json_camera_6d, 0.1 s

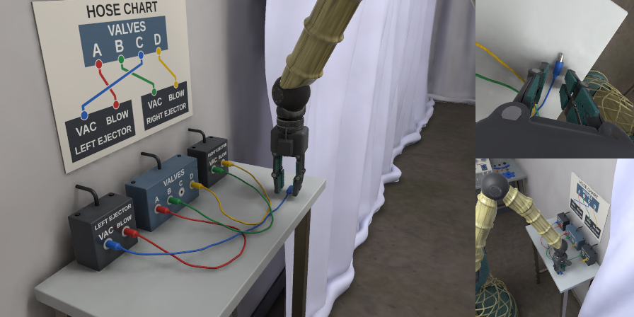R 125 64 1026, 2 92 38, 93 12 -34, 32. Camera 1384, -2 -92 -38
{"arm": {"position": [0.125, 0.064, 1.026], "rotation": [0.356, -0.363, 0.861, 0.934, 0.119, -0.336], "gripper": 0.032}}

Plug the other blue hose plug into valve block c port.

{"arm": {"position": [0.126, 0.073, 1.029], "rotation": [0.355, -0.364, 0.861, 0.935, 0.121, -0.335], "gripper": 0.032}}
